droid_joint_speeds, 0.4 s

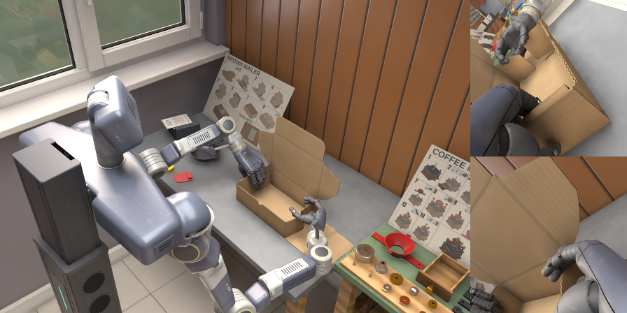R joints 48 25 -35 69 100 -59 -5, 582 -185 86, 15 98 -13, 99 -14 7, 49, tips 19 16 125, 23 80 125, 10 79 125, -10 41 64, -21 40 58. L joints 10 56 -33 49 71 -86 -80, 588 40 39, 8 -16 -98, 8 99 -15, 12, tips 15 -36 122, 21 -62 125, 4 -63 125, -12 -63 121, -28 -63 109. Torso joints 447. Base. Camera -392 -818 1175, 57 55 -61, 70 -72 1

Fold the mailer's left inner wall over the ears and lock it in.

[0.00, 0.00, 0.00, 0.00, 0.00, 0.00, 0.00, 0.47, 0.000, 0.000, 0.000, 0.000, 0.000, 0.000, 0.000, 0.000, 0.000, 0.000, 0.000, 0.000, 0.000, 0.000, 0.000, 0.03, -0.04, 0.10, -0.03, 0.12, -0.01, -0.11, 1.00, 0.000, -0.007, -0.005, 0.000, 0.002, -0.002, -0.001, 0.002, -0.002, 0.000, 0.000, 0.000, -0.001, 0.004, -0.002, 0.000, 0.000, 0.000, 0.000]
